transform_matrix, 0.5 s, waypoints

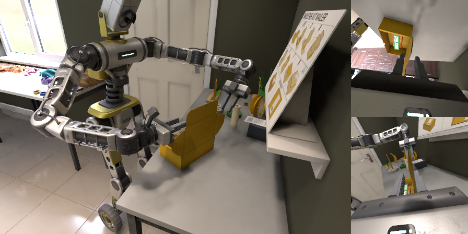R 521 -159 1059, 21 98 -7, 98 -21 -1, 26. L 583 131 1023, -14 -60 -79, 98 -21 -1, 26. Base. Camera 855 -672 1407, -50 73 -47, 82 57 2
right matrix: 0.025 0.978 0.209 0.521 0.063 -0.210 0.976 -0.159 0.998 -0.012 -0.067 1.059; gripper: 0.026
left matrix: 0.161 0.977 -0.141 0.583 0.770 -0.214 -0.601 0.131 -0.617 -0.012 -0.787 1.023; gripper: 0.026
base: 0.000 0.000 0.000

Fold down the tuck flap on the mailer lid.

right matrix: 0.036 0.977 0.210 0.532 0.065 -0.212 0.975 -0.124 0.997 -0.021 -0.071 1.057
left matrix: 0.156 0.977 -0.148 0.580 0.771 -0.214 -0.600 0.109 -0.618 -0.020 -0.786 0.994; gripper: 0.025
